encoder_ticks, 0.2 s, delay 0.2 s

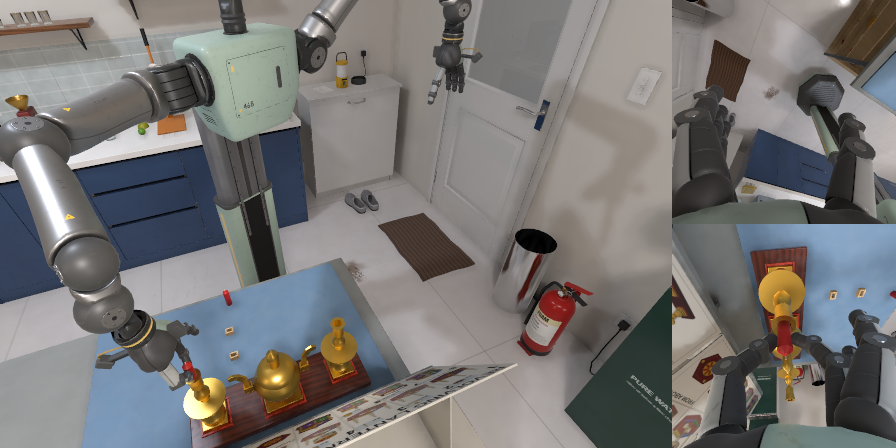R joints 101 69 -121 71 -67 23 -61, 516 -548 263, 7 21 -97, -91 41 3, 12, tips 0 -15 144, 23 78 145, 0 15 146, -23 80 145. L joints -12 136 6 104 -66 41 -149, 455 471 518, 0 0 -100, 0 -100 0, 126, tips 0 76 145, 23 -74 147, 0 -74 147, -23 -74 147. Torso joints 920. Base. Camera 990 -592 906, -55 55 -63, 73 68 -3
3199,2830,670,2853,1291,2306,1351,12,0,-15,144,23,78,145,0,15,146,-23,80,145,1907,3600,2115,3228,1298,2512,348,126,0,76,145,23,-74,147,0,-74,147,-23,-74,147,920,0,0,2048

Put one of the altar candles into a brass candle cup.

3198,2830,671,2854,1293,2305,1352,15,0,-16,144,23,78,145,0,16,146,-23,79,145,1907,3600,2115,3228,1298,2512,348,126,0,76,145,23,-74,147,0,-74,147,-23,-74,147,920,0,0,2048
